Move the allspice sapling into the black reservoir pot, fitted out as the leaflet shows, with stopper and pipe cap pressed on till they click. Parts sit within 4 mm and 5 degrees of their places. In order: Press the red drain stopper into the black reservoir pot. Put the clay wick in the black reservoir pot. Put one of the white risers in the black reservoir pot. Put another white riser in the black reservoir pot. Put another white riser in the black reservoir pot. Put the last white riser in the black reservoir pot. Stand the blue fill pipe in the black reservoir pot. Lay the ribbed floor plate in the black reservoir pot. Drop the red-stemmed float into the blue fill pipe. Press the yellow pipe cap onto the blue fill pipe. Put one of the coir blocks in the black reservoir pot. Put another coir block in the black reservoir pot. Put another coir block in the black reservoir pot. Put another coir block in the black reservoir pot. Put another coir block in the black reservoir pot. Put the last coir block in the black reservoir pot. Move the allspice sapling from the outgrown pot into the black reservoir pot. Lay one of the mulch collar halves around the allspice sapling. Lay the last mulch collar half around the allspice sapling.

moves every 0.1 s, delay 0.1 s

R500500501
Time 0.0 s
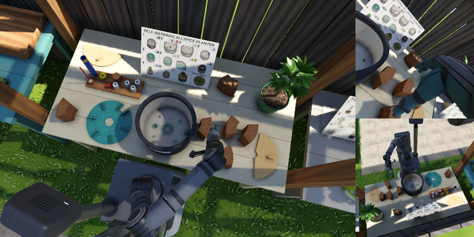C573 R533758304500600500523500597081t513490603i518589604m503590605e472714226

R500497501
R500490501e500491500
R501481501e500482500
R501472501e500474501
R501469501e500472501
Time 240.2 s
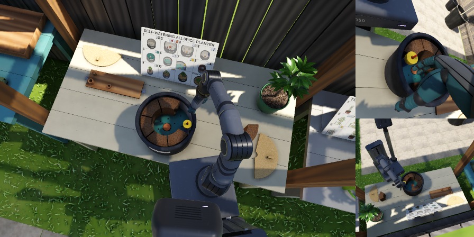C573 R529777347522596517422527444072t513497605i520581605m506582605e546696285

R566512480499532501500
R565512480499532501500
R565512480499532501500
R565513480499532500500
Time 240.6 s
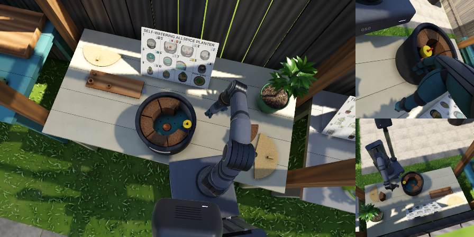C573 R550782341525597507406525476072t513497605i520581605m506582605e547695279

R565512481499532500500
R565512481499532500500
R566512481500532500500
R565515481500531500500
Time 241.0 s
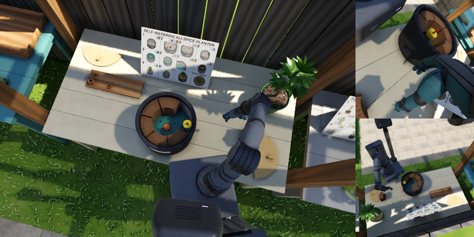C573 R572786334525597497404525511072t513497605i520581605m506582605e552695278

R563520481500530500500
R554531483500525500500
R543544487500519500500
R527548492500512500500
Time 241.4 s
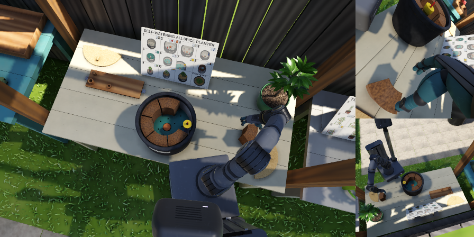C573 R591795329522597490411524540072t513497605i520581605m506582605e561698280

R514544496
R504530499
hold
hold
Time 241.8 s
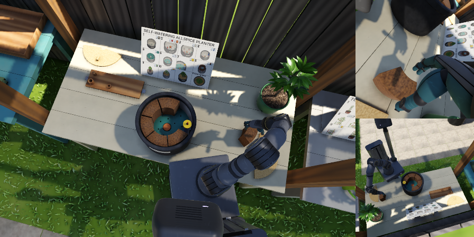C573 R595807327521597489414524544072t513497605i520581605m506582605e568702283

hold
hold
hold
R500510501
R501519501
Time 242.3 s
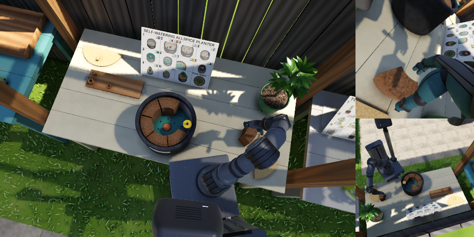C573 R594808327521597489414524544072t513497605i520581605m506582605e568703283

R501528501
R501529501
R500527501
R499522501t500503500i500498500m500498500
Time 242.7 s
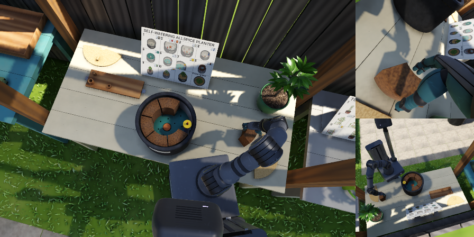C573 R595817328521597489414524544072t513497605i520581605m506582605e573707286

R500515501500500499500t500505500i500496500m500495500
Ri500496500
R500503500t500504500i500496500m500495500
Rt500504500i500496500m500495500
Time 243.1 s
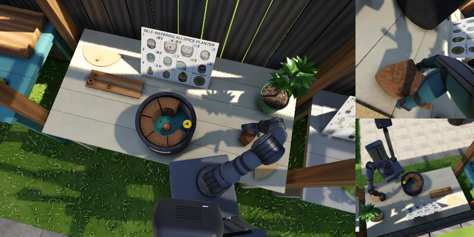C573 R595821328522597489414525544062t513502605i520577605m506577605e575709287

Rt500505500i500496500m500495500
Ri500496500m500495500
Rt500501500i501500500m500499500
Rt501513500i500494500m500494499
Rt501526497i499488500m500488498
Rt502535493i499483499m499483496
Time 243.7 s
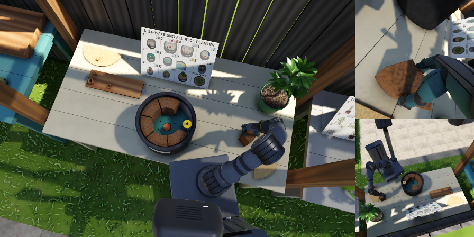C573 R595821328522597489414525544055t513507605i520574605m506574605e575709287

Rm499483496
Rt502534492i499480498m499480496
hold
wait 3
R500485501
